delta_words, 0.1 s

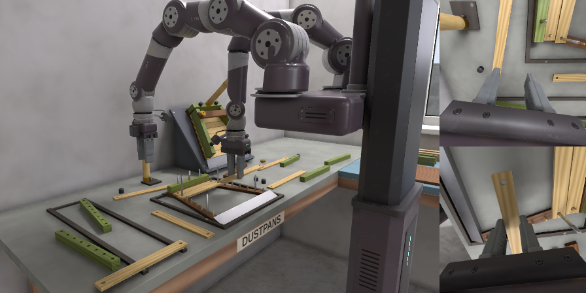R 55 310 1037, 1 100 0, -77 1 63, 26. L -252 248 1018, 0 100 1, 62 1 -79, 44. Base. Camera 388, 0 20 98, 100 0 0

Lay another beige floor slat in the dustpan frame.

R left 43 up 1 near 40 tipaway 0 close 26 L right 0 B500500500
